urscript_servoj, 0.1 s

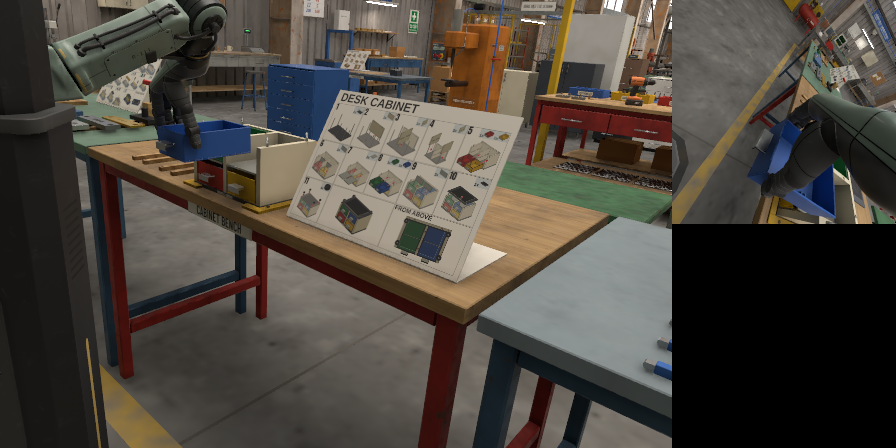R joints 64 -12 128 41 -110 -88, 310 -181 1032, 10 -12 -99, 79 61 1, 104, tips 19 -4 149, 27 122 150, 5 115 150, -16 116 146. Torso joints 836. Base. Camera -735 -374 1233, 93 -12 -34, -10 -99 6
servoj([1.1087, -0.2166, 2.2417, 0.7188, -1.9165, -1.5276])
rq_move(25)
set_thumb([0.019, -0.004, 0.149])
set_index([0.027, 0.122, 0.150])
set_middle([0.005, 0.115, 0.150])
set_ring([-0.016, 0.116, 0.146])
set_torso([0.836])
set_base([0.000, 0.000, 0.0000])

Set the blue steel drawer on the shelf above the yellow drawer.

servoj([1.1048, -0.1910, 2.1441, 0.7186, -1.9244, -1.5944])
rq_move(59)
set_thumb([0.018, 0.041, 0.148])
set_index([0.027, 0.098, 0.154])
set_middle([0.005, 0.103, 0.150])
set_ring([-0.016, 0.109, 0.146])
set_base([0.000, 0.000, -0.0006])
